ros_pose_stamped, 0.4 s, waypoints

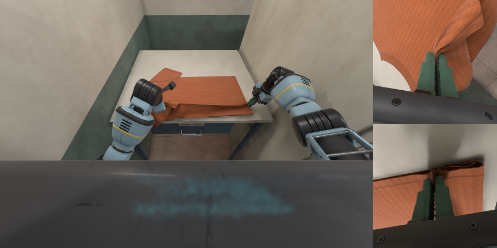R 617 -369 178, 11 27 -96, -99 0 -11, 4. L 540 125 268, 59 0 -81, -76 -35 -55, 4. Base. Head 0 54. Camera 93 0 715, 58 0 -81, 0 -100 0
right_pose: {position: {x: 0.6171, y: -0.3689, z: 0.1778}, orientation: {x: -0.705, y: 0.695, z: 0.057, w: 0.133}}
right_gripper: {position: 0.0039}
left_pose: {position: {x: 0.5402, y: 0.1249, z: 0.2675}, orientation: {x: -0.781, y: 0.543, z: -0.253, w: 0.176}}
left_gripper: {position: 0.0035}
base: {forward: 0.0000, left: 0.0000, turn_left: 0.000}
head: {pan: -0.001, tilt: 0.950}

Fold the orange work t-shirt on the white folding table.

right_pose: {position: {x: 0.6172, y: -0.3687, z: 0.1775}, orientation: {x: -0.705, y: 0.695, z: 0.057, w: 0.134}}
right_gripper: {position: 0.0015}
left_pose: {position: {x: 0.5929, y: 0.1249, z: 0.2464}, orientation: {x: -0.761, y: 0.600, z: -0.194, w: 0.151}}
left_gripper: {position: 0.0019}
base: {forward: 0.0001, left: 0.0000, turn_left: 0.000}
head: {pan: 0.001, tilt: 0.950}
